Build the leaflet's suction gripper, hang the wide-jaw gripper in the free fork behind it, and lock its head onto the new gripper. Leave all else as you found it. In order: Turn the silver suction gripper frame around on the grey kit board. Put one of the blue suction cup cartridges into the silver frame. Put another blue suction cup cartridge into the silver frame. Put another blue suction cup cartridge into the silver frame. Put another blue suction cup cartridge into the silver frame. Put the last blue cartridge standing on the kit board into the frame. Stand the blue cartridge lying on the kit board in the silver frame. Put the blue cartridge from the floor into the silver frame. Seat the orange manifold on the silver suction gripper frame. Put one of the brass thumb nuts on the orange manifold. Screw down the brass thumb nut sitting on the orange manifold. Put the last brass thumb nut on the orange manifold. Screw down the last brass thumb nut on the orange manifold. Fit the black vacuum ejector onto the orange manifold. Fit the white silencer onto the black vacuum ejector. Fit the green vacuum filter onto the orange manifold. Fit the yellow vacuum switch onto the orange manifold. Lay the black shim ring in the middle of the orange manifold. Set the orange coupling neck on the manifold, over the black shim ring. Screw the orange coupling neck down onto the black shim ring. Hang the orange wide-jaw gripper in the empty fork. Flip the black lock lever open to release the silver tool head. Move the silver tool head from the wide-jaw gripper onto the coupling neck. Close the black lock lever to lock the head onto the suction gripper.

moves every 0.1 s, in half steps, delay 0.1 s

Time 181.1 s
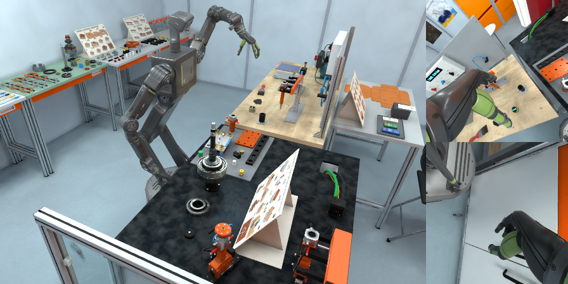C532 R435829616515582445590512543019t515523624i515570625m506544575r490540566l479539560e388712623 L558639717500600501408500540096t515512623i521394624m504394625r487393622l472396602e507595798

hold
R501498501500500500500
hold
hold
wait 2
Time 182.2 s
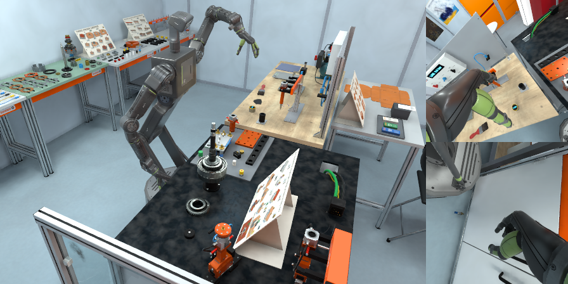C532 R437829614518581444586516549019t515523624i515570625m506544575r490540566l479539560e389712620 L556639721500600501407500536096t515512623i521394624m504394625r487393622l472396602e502595800

B486484561
B485482568
B484480573
B483480576
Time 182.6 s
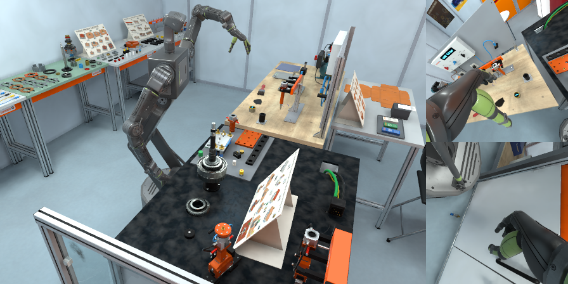C532 R445829610527581448576515564019t515523624i515570625m506544575r490540566l479539560e398712608 L544639736500600500402500520096t515512623i521394624m504394625r487393622l472396602e477595805

B484480576
B484480574
B485481569
B487484561
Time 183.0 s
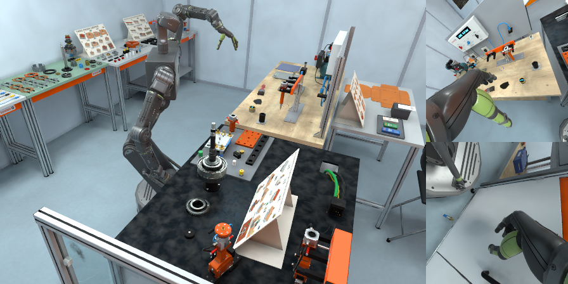C532 R456829608537581454561515577019t515523624i515570625m506544575r490540566l479539560e412712595 L527639751500600500400500500096t515512623i521394624m504394625r487393622l472396602e444595804

B489486553
B490489542
B493492530
R500498500 B496496516
